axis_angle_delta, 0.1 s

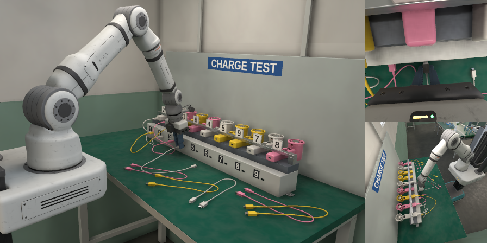R 652 69 49, 20 -4 -98, -18 -98 0, 15. Base. Camera -308 -822 472, 72 66 -23, 68 -73 2

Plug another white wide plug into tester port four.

position: 0.6 -0.1 0.0; gripper: 0.0
base: 0.0 0.0 0.0
